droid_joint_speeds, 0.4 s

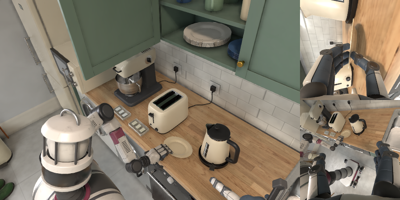R joints 155 86 75 116 -52 -83 112, 381 -316 1448, 48 58 -66, 47 -81 -37, 126, tips 0 -75 145, 23 74 147, 0 74 147, -23 74 147. L joints 80 33 42 110 -24 79 -48, 569 168 967, 96 -10 -26, -26 3 -96, 0, tips 0 9 145, 23 -8 146, 0 -7 146, -23 -7 146. Torso joints 350. Camera 51 -397 2045, 45 60 -66, 75 -65 -8

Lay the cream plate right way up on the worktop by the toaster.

[0.00, 0.00, 0.00, 0.00, 0.00, 0.00, 0.00, 0.00, 0.000, 0.000, 0.000, 0.000, 0.000, 0.000, 0.000, 0.000, 0.000, 0.000, 0.000, 0.000, 0.17, 0.04, 0.06, 0.07, 0.54, -0.42, -0.20, 1.00, 0.000, -0.002, -0.003, 0.000, -0.003, 0.001, 0.000, 0.000, 0.000, 0.000, 0.000, 0.000, 0.000]
